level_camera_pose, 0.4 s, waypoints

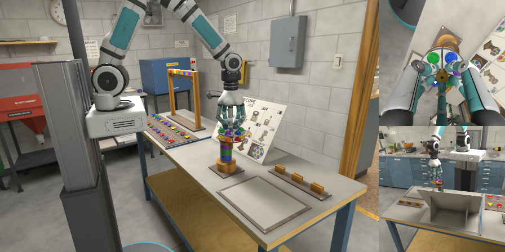R 155 308 898, -1 100 0, 100 1 9, 31, tips 0 -24 147, 23 -8 146, 14 19 146, -14 19 147, -23 -7 147. Base. Camera 535, -2 32 95, 100 6 0
R539577475499600500600501509031t500500500i500500500m500500500r500500500l500500500 B500500500

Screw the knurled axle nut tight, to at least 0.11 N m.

R539577475499600500559500581030t500499500m501500500r501500500l500501500 B500499500
